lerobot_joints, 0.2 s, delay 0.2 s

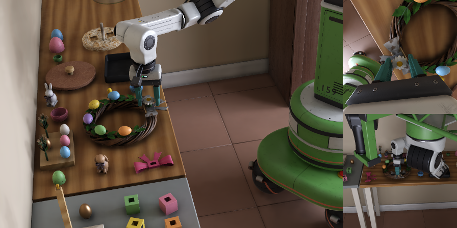R joints -107 -47 111 85 -136 101 -41, 775 -219 73, 0 0 -100, 66 -75 0, 45. Torso joints 502. Base. Camera 1746 917 1117, -55 -59 -60, -69 72 -7
{"j1.pos": -107.4, "j2.pos": -46.7, "j3.pos": 110.5, "j4.pos": 85.4, "j5.pos": -135.8, "j6.pos": 101.4, "j7.pos": -41.4, "grip.pos": 48, "t1.pos": 501.6, "forward.pos": 0.0, "left.pos": 0.0, "turn_left.pos": 0.0}

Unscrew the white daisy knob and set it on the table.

{"j1.pos": -107.5, "j2.pos": -46.4, "j3.pos": 111.1, "j4.pos": 85.8, "j5.pos": -136.3, "j6.pos": 101.9, "j7.pos": 10.4, "grip.pos": 48, "t1.pos": 500.9, "forward.pos": 0.0, "left.pos": 0.0, "turn_left.pos": 0.0}
